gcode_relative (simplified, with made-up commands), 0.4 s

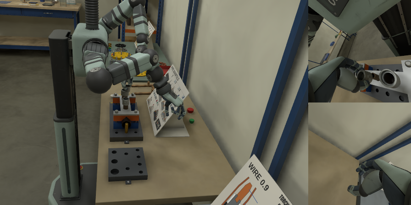R 408 -430 250, 0 0 -100, 90 -43 0, 40, tips 13 13 105, 20 66 106, 6 65 105, -9 34 55. L 234 -75 219, 0 1 -100, 68 73 1, 25, tips 13 -20 104, 20 -57 105, 5 -57 105, -8 -36 47. Base. Camera 131 -1363 808, 17 87 -46, 98 -15 8

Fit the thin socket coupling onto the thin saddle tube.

T1 G91 G1 X0.3 Y0.4 Z0.0
T2 G91 G1 X-7.3 Y-6.0 Z-20.3 A-0.4 B0.2 C-1.9 S10.0
